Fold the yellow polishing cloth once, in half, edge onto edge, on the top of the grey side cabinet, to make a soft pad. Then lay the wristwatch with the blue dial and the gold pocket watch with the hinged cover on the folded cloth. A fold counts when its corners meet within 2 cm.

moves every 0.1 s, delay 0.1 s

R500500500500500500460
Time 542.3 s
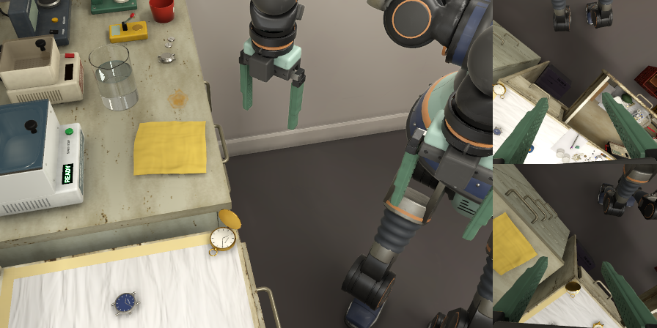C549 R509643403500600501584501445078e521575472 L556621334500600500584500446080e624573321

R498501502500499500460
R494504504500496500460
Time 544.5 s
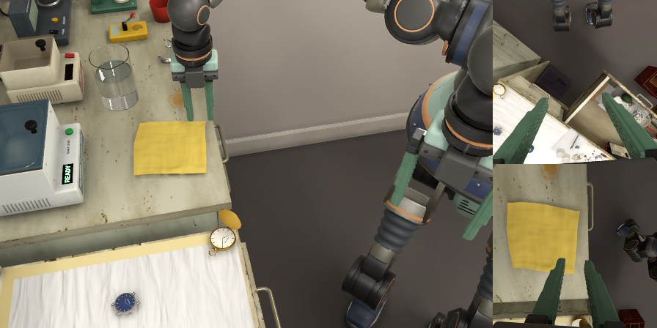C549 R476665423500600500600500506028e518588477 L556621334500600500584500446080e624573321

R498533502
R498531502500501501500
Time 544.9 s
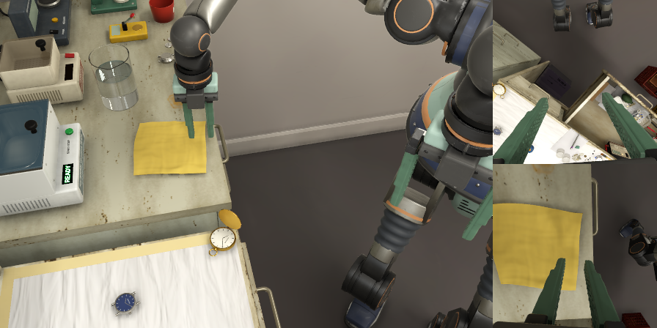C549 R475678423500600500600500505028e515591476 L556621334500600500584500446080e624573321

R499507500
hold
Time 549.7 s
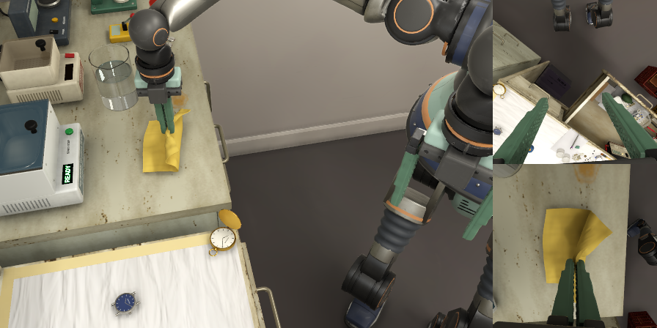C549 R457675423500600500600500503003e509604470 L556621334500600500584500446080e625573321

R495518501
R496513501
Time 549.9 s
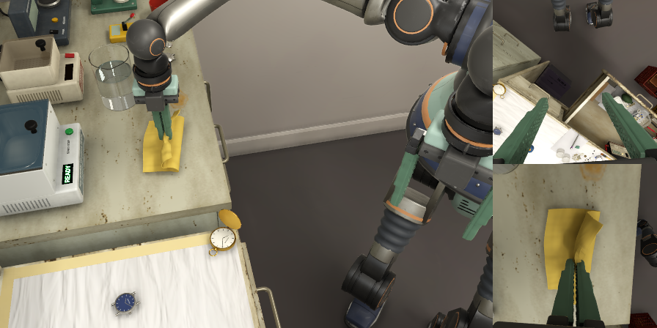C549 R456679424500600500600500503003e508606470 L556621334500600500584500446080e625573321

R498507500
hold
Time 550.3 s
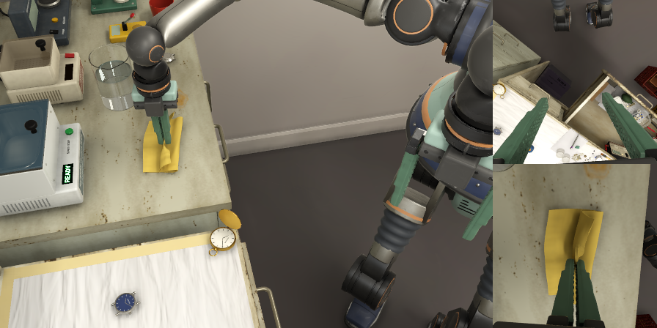C549 R455681424500600500600500503003e508607469 L556621334500600500584500446080e624573321

hold
R495502499
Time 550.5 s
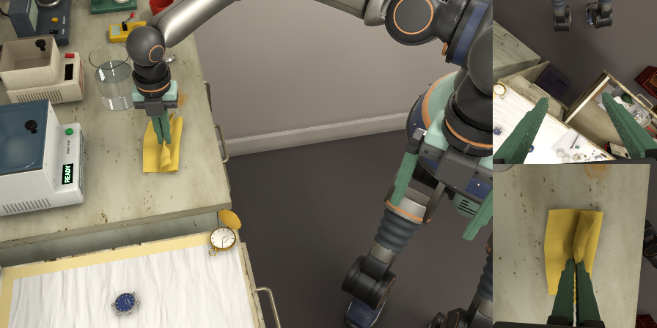C549 R455681424500600500600500503003e508606469 L556621334500600500584500446080e624573321

R491504498500499500500
R489506498500498499500
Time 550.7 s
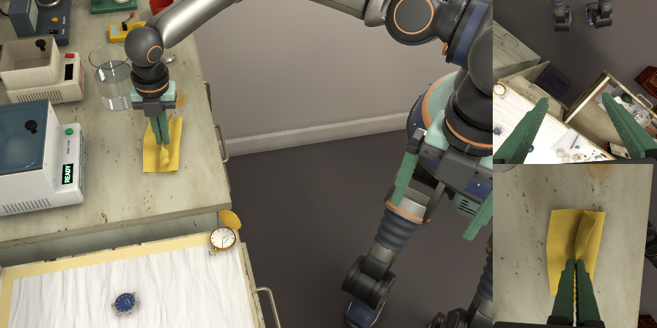C549 R453682423500600500600500504003e507609468 L556621334500600500584500446080e624573321

R490505499500498500527
R495503499500499500500
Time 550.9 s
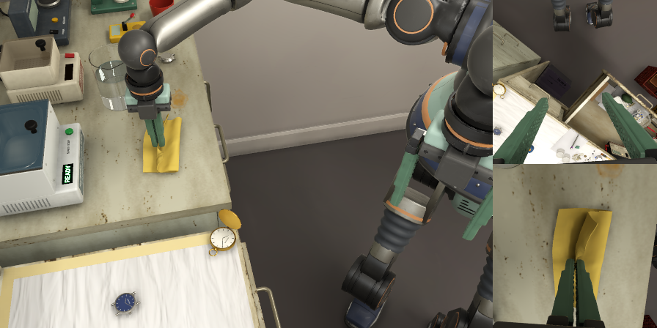C549 R451683423500600500600500506008e506612466 L556621334500600500584500446080e624573321

R498501500
hold
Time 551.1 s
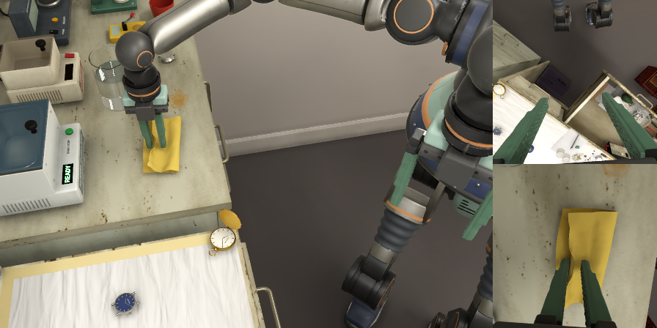C549 R450683423500600500600500506026e506613466 L556621334500600500584500446080e624573321

hold
hold
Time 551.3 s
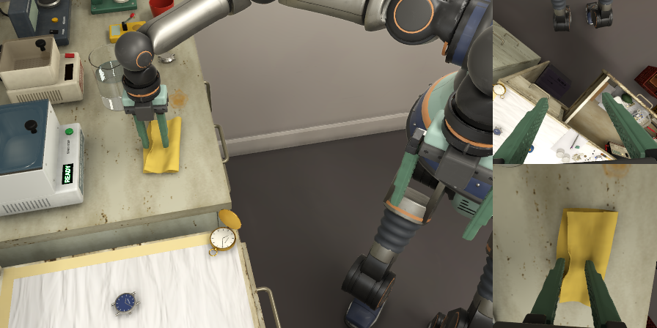C549 R450683423500600500600500506030e506613466 L556621334500600500584500446080e624573321

hold
hold
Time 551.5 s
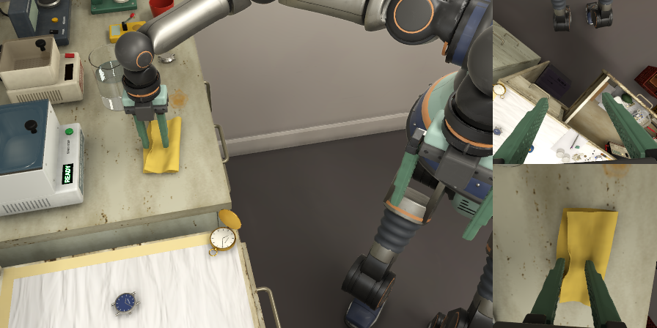C549 R450683423500600500600500506030e506613466 L556621334500600500584500446080e624573321

R500494500
R500486500
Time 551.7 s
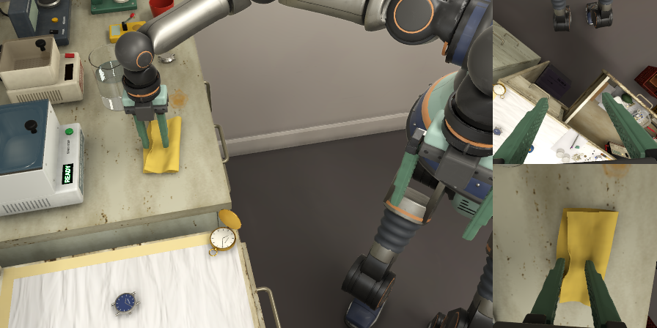C549 R450682423500600500600500506030e506613466 L556621334500600500584500446080e624573321

R500474497
R501465492500501500530
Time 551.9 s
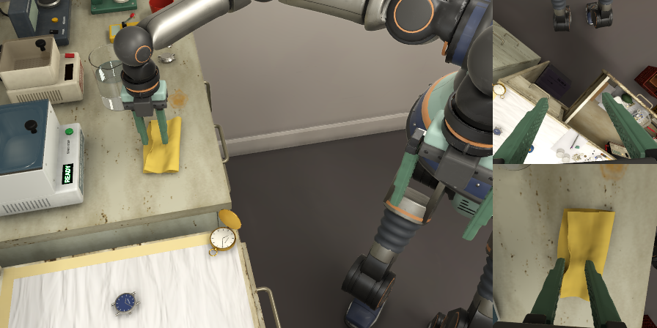C549 R450677422500600500600500506030e506612466 L556621334500600500584500446080e624573321

R501468481498505500500
R500475468496510500500
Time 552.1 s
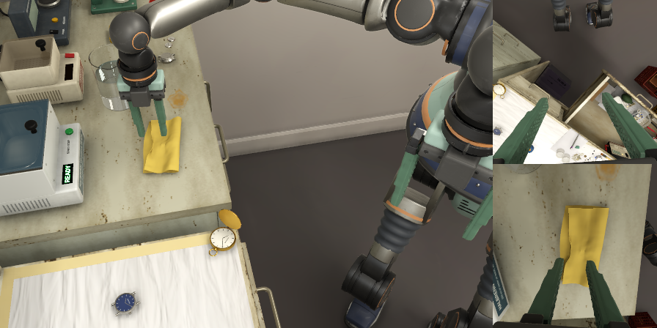C549 R450669419500600498600500502042e505613465 L556621334500600500584500446080e624573321

R500486457494514501500
R500493451493516501500
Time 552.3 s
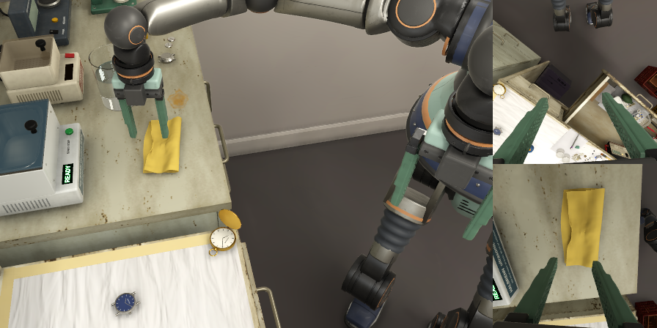C549 R450666410498600494600501492059e503618460 L556621334500600500584500446080e624573321

R500496451493516501500
R499498455493516501500
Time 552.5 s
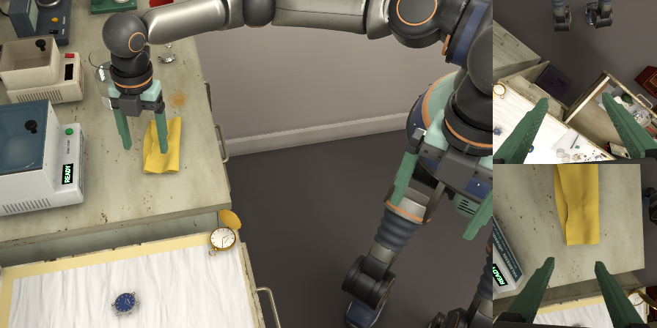C549 R450665399497599489598501480060e502622454 L556621334500600500584500446080e624573321

R499499455493517501500
R499499453493517502500
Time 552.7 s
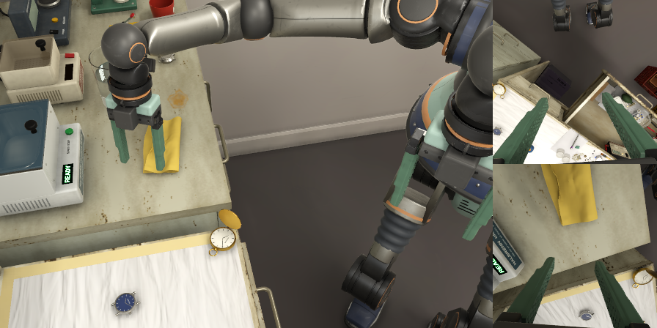C549 R450664389494599484594500467060e501625448 L556621334500600500584500446080e624573321

R499500451494517503500
R498501448494517504500
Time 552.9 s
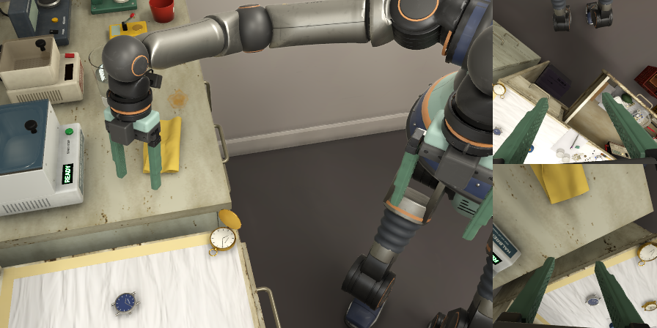C549 R450664378490598481590500456060e500627442 L556621334500600500584500446080e624573321

R498502446494517505500
R498502446495516505500
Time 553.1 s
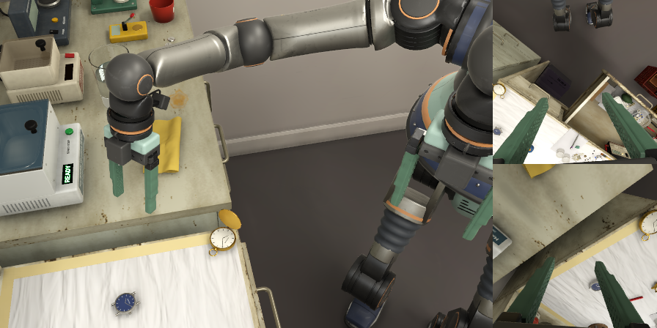C549 R449664366484596478583501444060e500630434 L556621334500600500584500446080e624573321

R499502445495515504500
R499502445495515504500
